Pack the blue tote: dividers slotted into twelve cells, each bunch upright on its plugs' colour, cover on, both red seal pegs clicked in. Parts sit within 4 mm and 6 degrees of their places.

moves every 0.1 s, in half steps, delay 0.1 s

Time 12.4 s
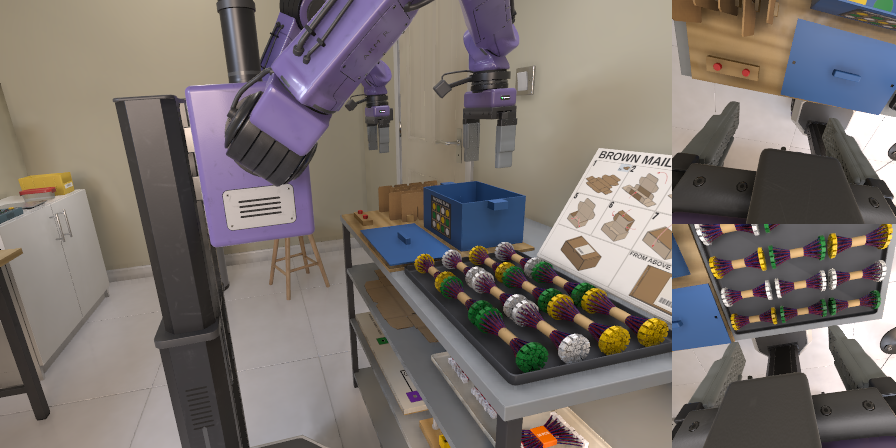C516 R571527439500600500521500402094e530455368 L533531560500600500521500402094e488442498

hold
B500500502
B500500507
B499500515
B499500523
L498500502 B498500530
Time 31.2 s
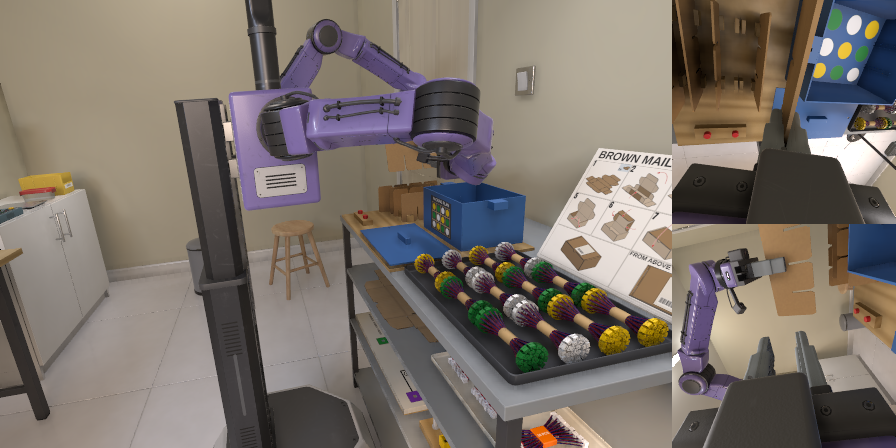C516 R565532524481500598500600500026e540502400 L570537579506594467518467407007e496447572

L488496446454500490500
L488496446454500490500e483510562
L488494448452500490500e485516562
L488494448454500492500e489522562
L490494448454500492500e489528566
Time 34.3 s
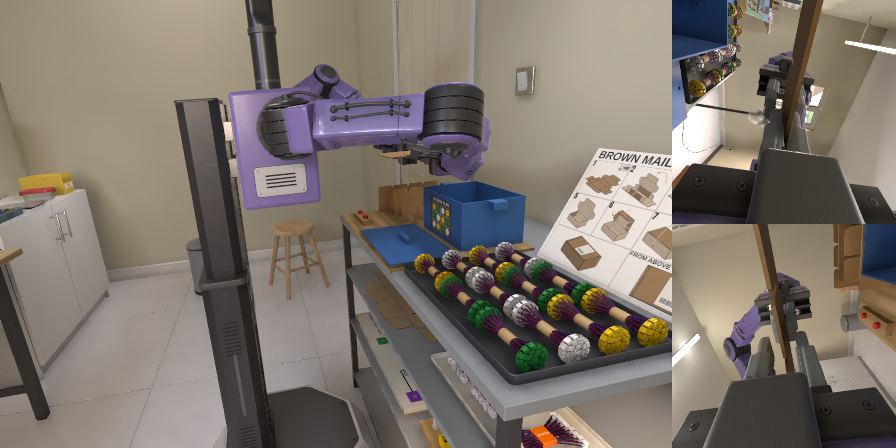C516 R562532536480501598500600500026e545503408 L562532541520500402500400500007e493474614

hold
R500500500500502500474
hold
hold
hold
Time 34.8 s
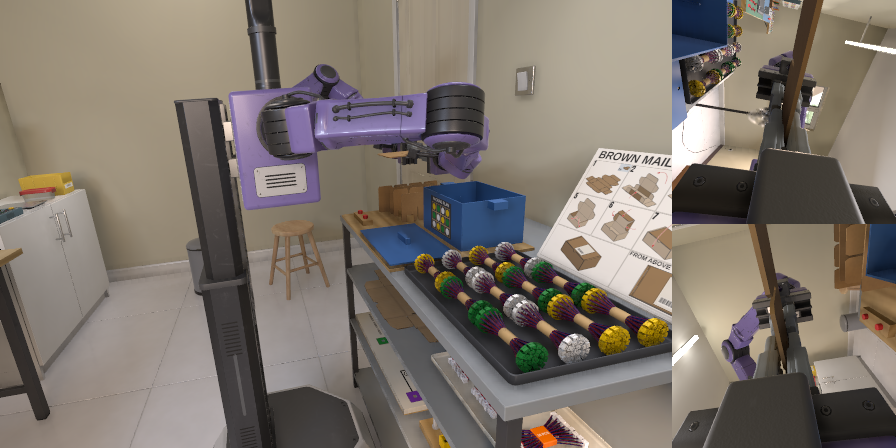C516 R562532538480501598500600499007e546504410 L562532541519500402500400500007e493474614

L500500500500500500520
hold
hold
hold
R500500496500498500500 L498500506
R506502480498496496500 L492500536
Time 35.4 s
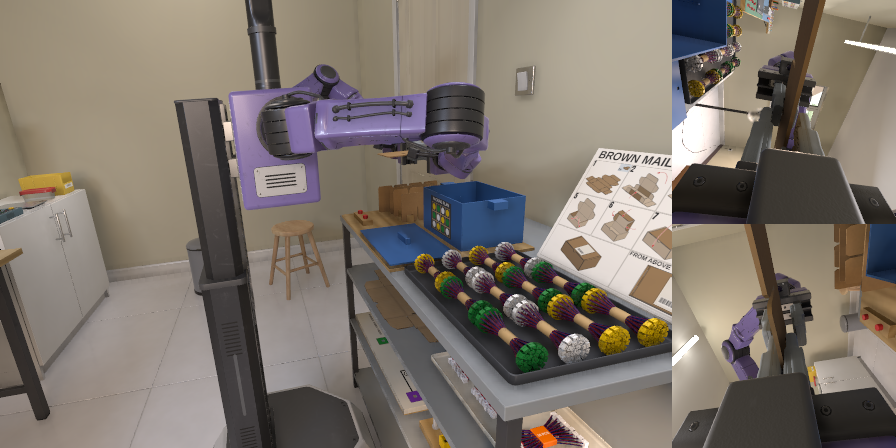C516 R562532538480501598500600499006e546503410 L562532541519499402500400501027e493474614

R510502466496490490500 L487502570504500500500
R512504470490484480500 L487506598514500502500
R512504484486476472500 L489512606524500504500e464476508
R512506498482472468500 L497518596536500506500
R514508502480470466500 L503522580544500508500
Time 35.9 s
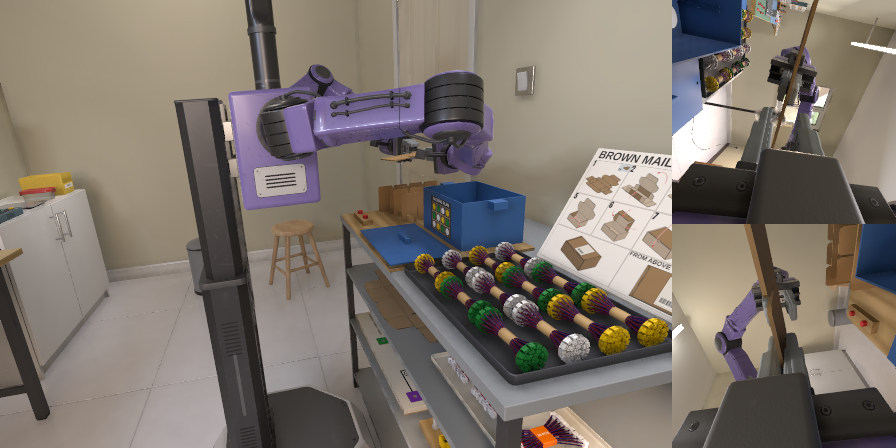C516 R564532533473508596510599495006e545499410 L560533555520506402501400494027e488473617

R514510502480470466500 L509524568548498508500
R514510500480470466500 L509524564548498508500
R514510498480470466500 L509522564548498506500
R514508500480470466500 L509522566550498506500
R516508500482470466500 L509522568550498508500
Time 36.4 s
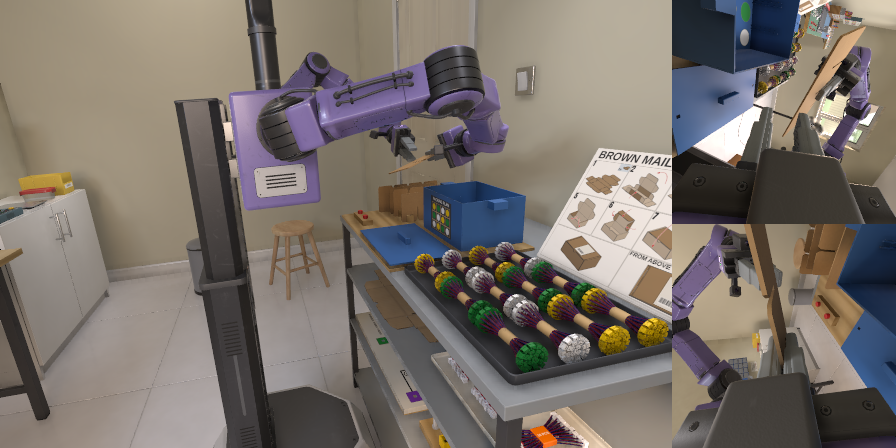C516 R567534534457530585537592487006e548489421 L561538571519539410506408462027e486464612

R516508500482470466500 L509522568550498508500e518460446
R518508498482470466500 L509522568548498508500e522466446
R518510498480470466500 L507520568548500508500
R518508498480470466500 L507520570548500508500
R518508500482470464500 L507520570550498508500
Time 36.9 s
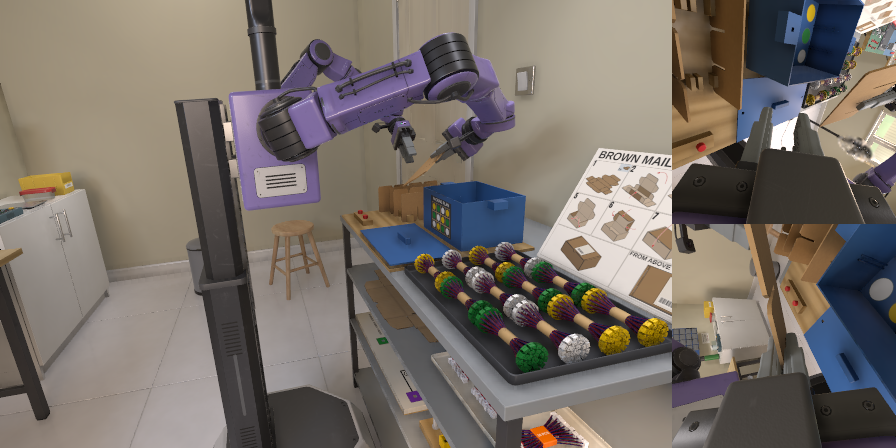C516 R571536533449552569562578486006e549484432 L563543585517569430512428432027e490456601

R518508498482470464500 L507518572550498508500
R520508498482470466500 L509518570550498506500
R522508496480470466500 L509516572548498506500
R522508498480470466500 L507516572548498508500
R522506498482470466500 L507516572548498508500
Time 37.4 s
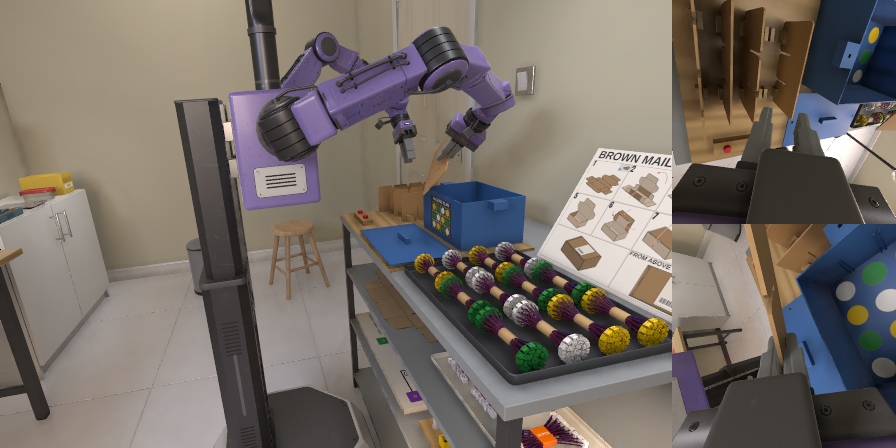C516 R574538533452571551580559493006e548480444 L565546599514589456516455412027e495452590

R522506498482470466500 L507518572550500508500
R524506496482470466500 L507536570548500506500
R524506496482470464500 L507556564544498506500e552530450
R526504498482472464500 L504580546532498504500
R526504500482470464500 L502590526
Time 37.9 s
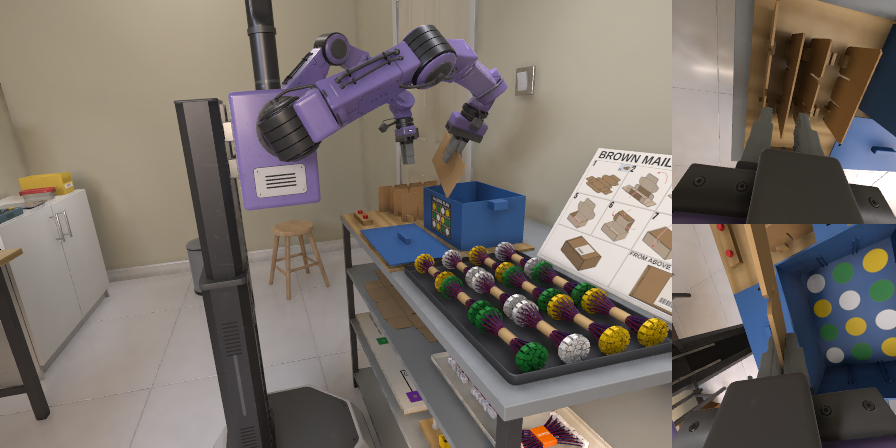C516 R580540532465589528594535507006e545477454 L567553616508599493519492402027e503454580

R526504500480470466500 L498570510508500502500
R526504500480470466500 L498538504
R526502500482470466500
R526504498482472466500
R522520498484476470500
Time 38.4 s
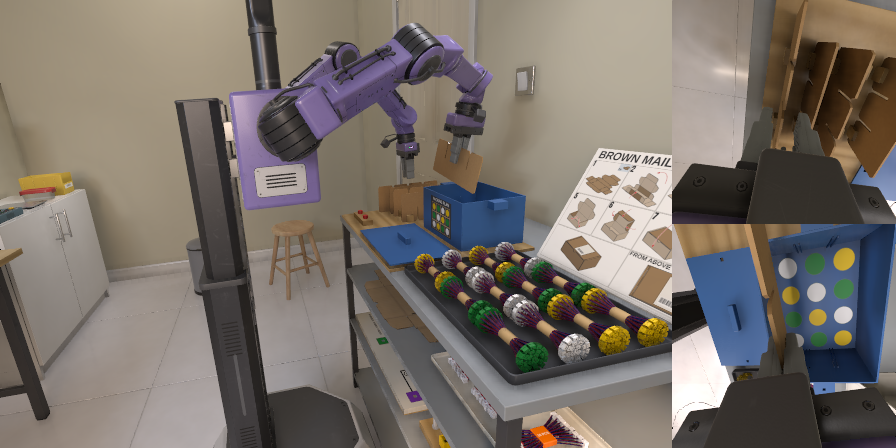C516 R586541533485598509596512526006e541474463 L567565620507600501519500402027e509461578

R516536498488480476500
R510532500
R506518500496494494500
hold
hold
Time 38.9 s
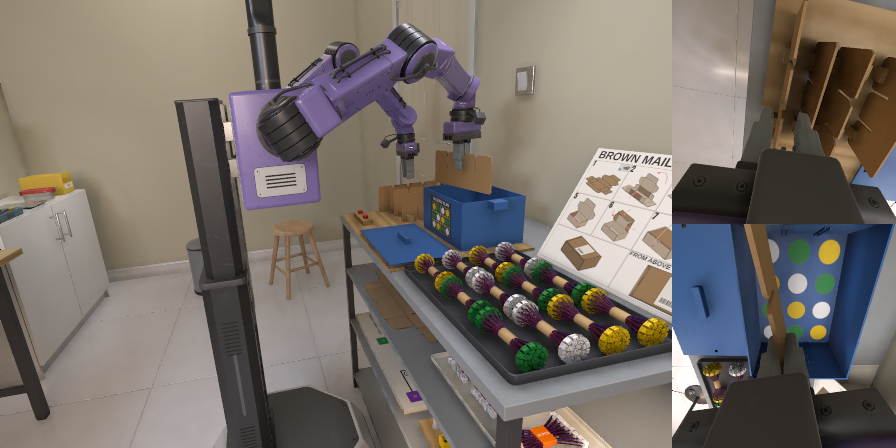C516 R589546532500600500593500538006e540473466 L567565620507600501519500402027e509461578

hold
R498518498
R498536498
R500544496500508500500
R500540496500514498500
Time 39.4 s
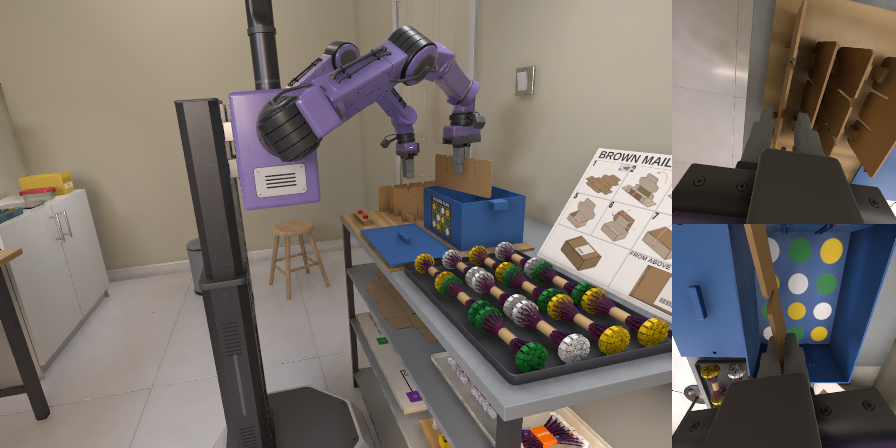C516 R589548532500600499593500538006e540474467 L567565620507600501519500402027e509461578

R500534496500520498500
R498532498502522500500e506510500
R500530500500522500500e506514502
R500526502500520500500
R502518502
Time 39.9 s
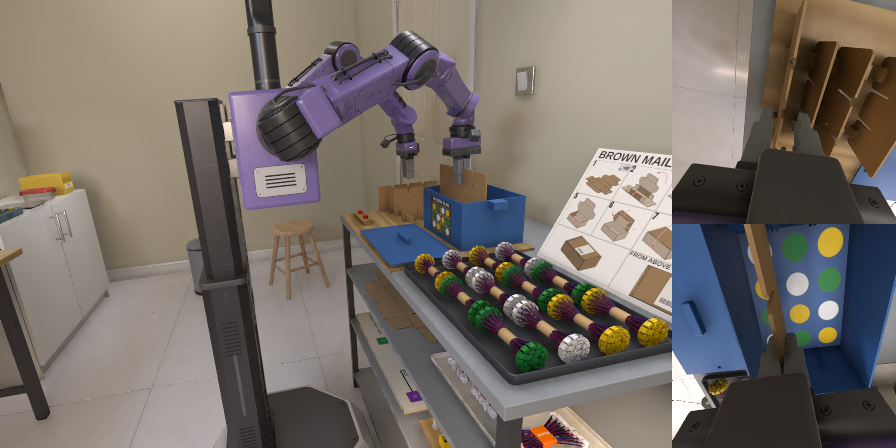C516 R589557532500600500597500524006e541477467 L567565620507600501519500402027e509461578

hold
R498502500500502500500
hold
hold
hold
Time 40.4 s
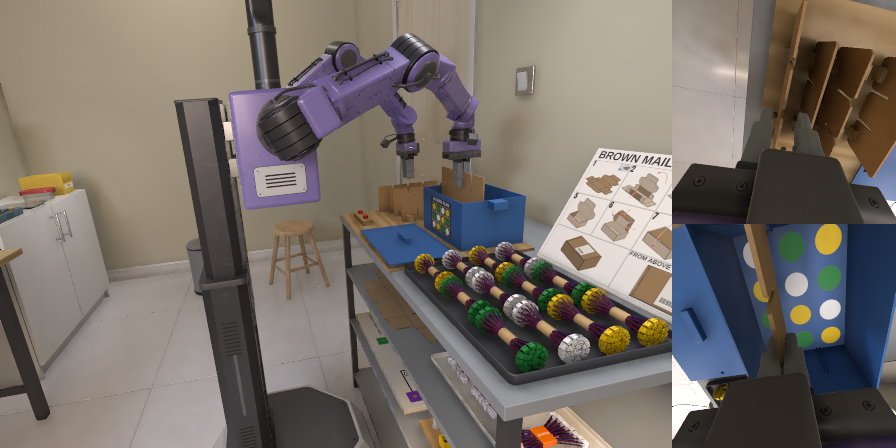C516 R589558532500600499598500519006e541478468 L567565620507600501519500402027e509460578

R500502500
R500504500
R500506500
R500506500
R500506500
R500508500
R500508500
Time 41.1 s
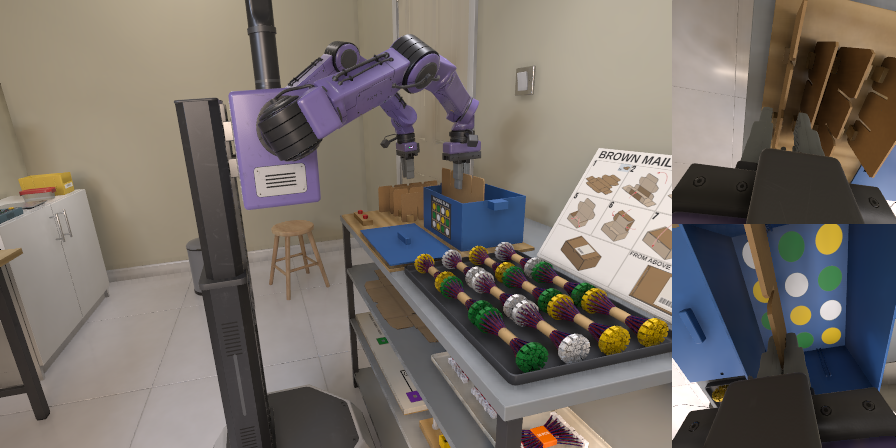C516 R589560532500600499598500519006e541478468 L567565620507600501519500402027e509460578

R498508500
hold
hold
hold
R500500498
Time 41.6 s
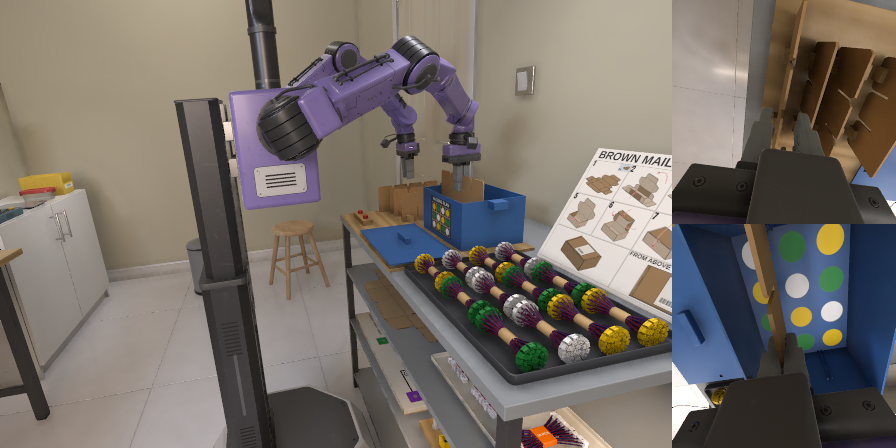C516 R589561532500600499598500519006e542479468 L567565620507600501519500402027e509460578

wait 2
R500500500
R500504500 L500502500
R500528500 L500516500
R500556500 L500534500
R500580500 L500550500
R502588500 L500560500
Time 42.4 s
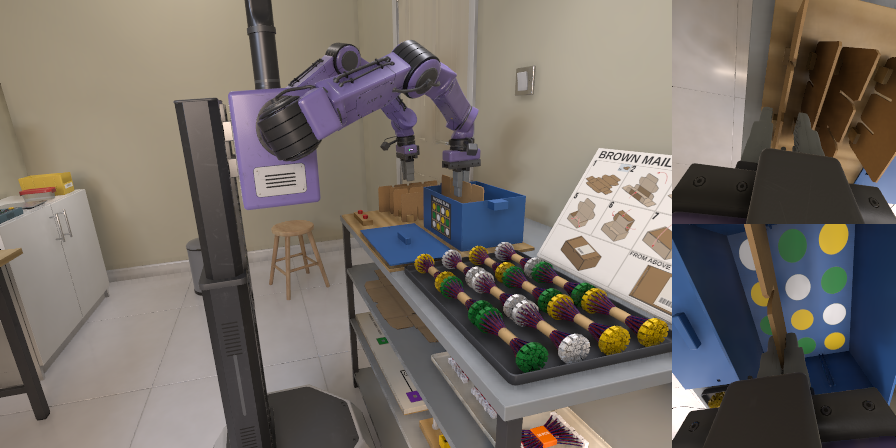C516 R589567532500600499598500519006e542481469 L567568620507600501519500402027e510462579

R500580500 L500558500
R500562498 L500554500
R498538500 L500542500
L500532500
R500506500
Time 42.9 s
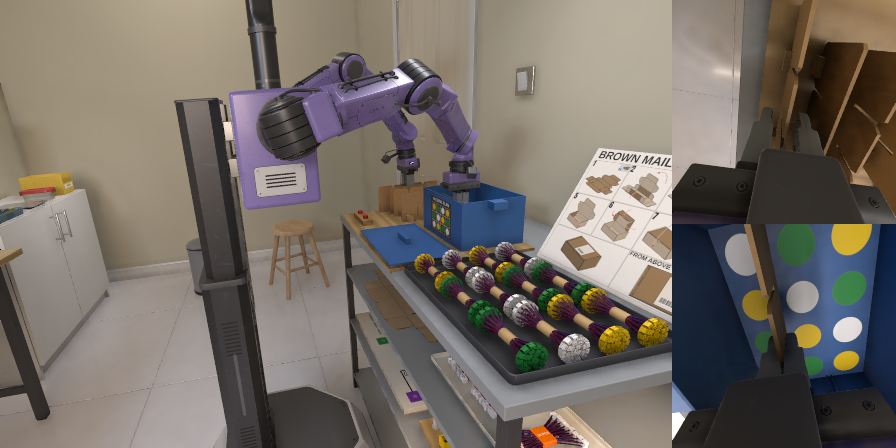C516 R589581532500600499598500519006e544489471 L567580620506600501519500402027e514468581

L500508500
hold
R500500498500500500516 L500500498500500500474
hold
hold
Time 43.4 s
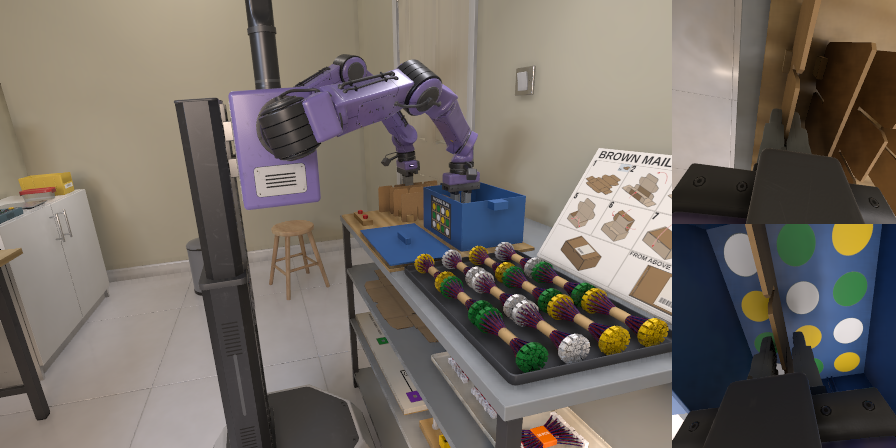C516 R589581532500600500598500519022e544490471 L567582620507600501519500402007e515470582

L500500500
R500492500 L500494500
R500462500 L498470500
R500426500 L498436500
R500390496500502500500 L498402500
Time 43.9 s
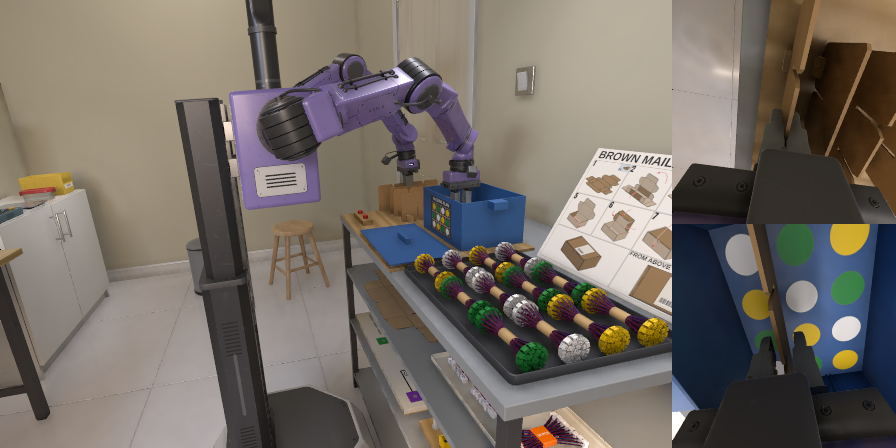C516 R589578532500600500598500519022e543489471 L567579620507600501519500402007e514469582

R496374488500506500504e488432470 L498378498e462438474
R494382462500516500500 L498364498e458438470
R495406432500528500500 L500360496500502500500e456442470
R493436406500540500500 L506364486500508500500
R491458392500546502500 L514374470500518500500
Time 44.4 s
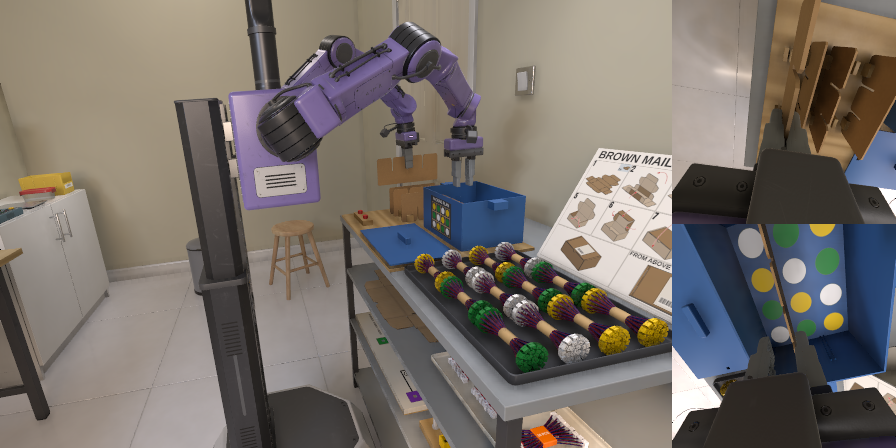C516 R588555525501600500600499509026e541473463 L567553619507600501519500402007e506456577

R491472388500550502500 L522408448500530500500
R491476386500550502500 L529444432500540500500
R493480386500550502500 L535478422500546500500
R493480386500550502500 L537496418500548500500
R491480384500550502500 L537502418498548500500
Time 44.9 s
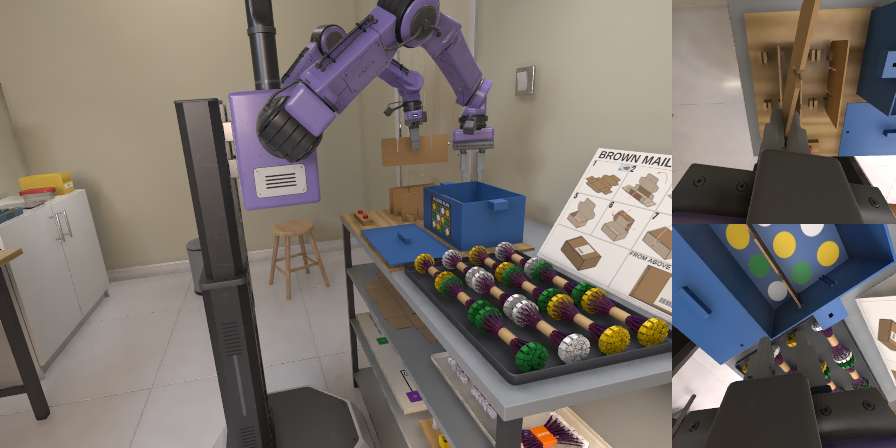C516 R587548501501600500596499473026e536459446 L572537607507600500493500400007e500450571

R491478384500550500500 L537504416498550500500
R491478384498550500500e461466432 L535504416500550500500
R491478386498550500500 L535504418500550500500
R491478386498550502500 L535504418500548500500e518512478
R491478388500550502500 L537504418498548500500e518516478
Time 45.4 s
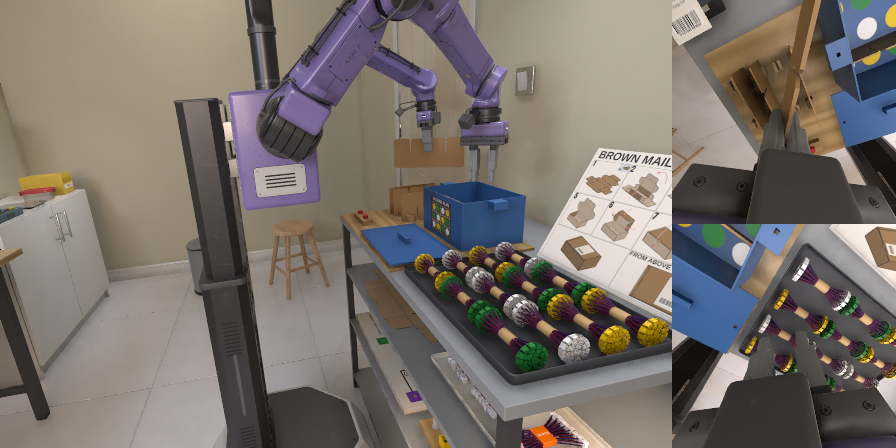C516 R585543477501600500580499440026e527451431 L580538589506600497457500409007e503451568

R491480394500546502500 L535504418500548500500e520516478
R493484408500540500500 L535504418500548500500e520518484
R495490438498526500500 L535504418500548498500e520520484
R498496468498514500500 L535504418498548500500e522524484
L535504420498548500500
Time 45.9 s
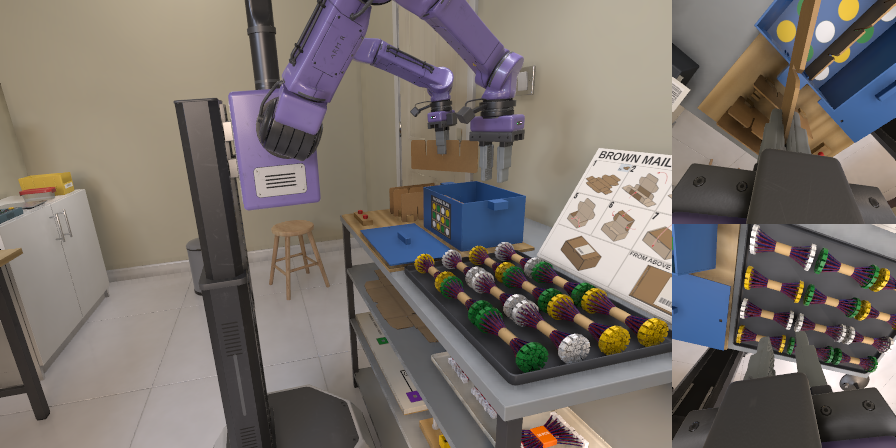C516 R583540458501600501560500420026e518447420 L588539571505600495428500430007e507455564

L537504420498548500500
L537506418500550500500
L535504416500550498500
L535504416500548498500
L535504418498548498500
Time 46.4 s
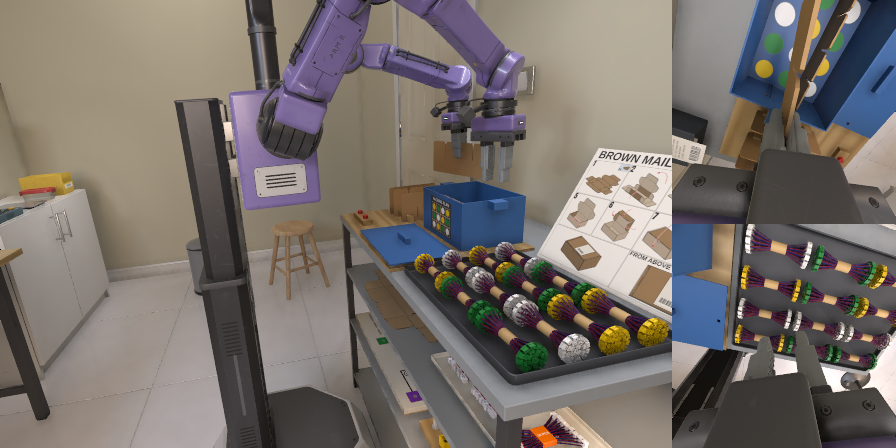C516 R583540457501600500559500419026e518446420 L595540554502600494408500461007e513461560

L535504420500548500500
L535508422500548500500
L529522432500540500500
L522538446498532500500
L512534466
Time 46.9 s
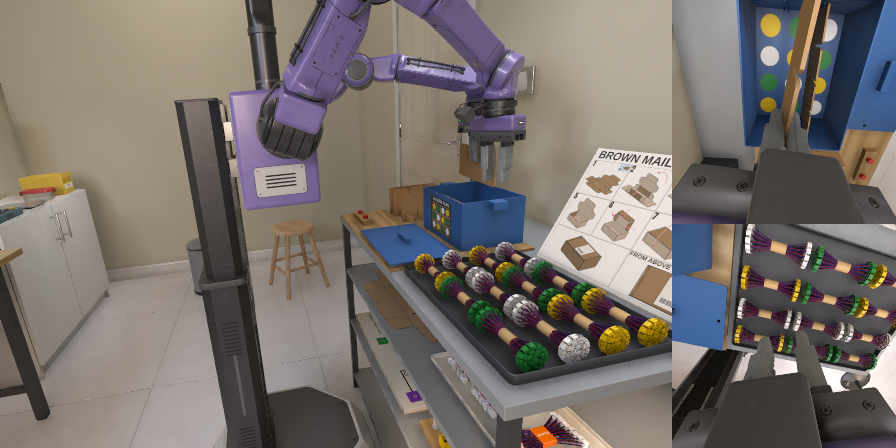C516 R583540457501600500559500419026e518446420 L602542537500600493400500494007e520474554

hold
L502504496500502498500
hold
hold
hold
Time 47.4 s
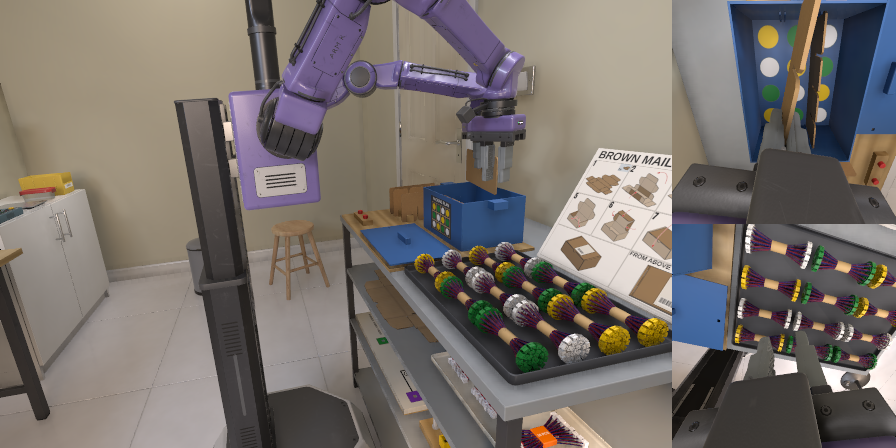C516 R583540457501600500559500419026e518446420 L604546534500600493400500500007e522479553

L500516500
L498530500
L498540502500492500500e504510506
L500538502500484500500e504510506
L500536502500478500500
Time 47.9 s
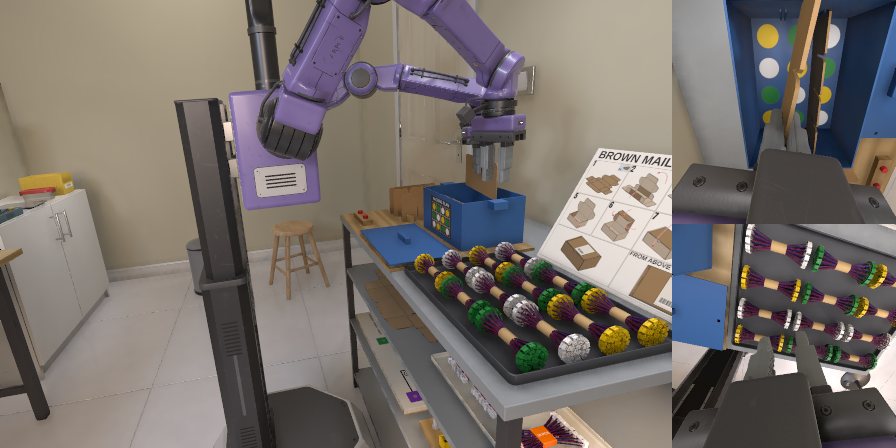C516 R583540457500600500559500419026e518446420 L604550534500600493400500498007e522480553

L500532502500478500500
L500528500500478500500
L500526498500482500500
L500518498500488500500
hold
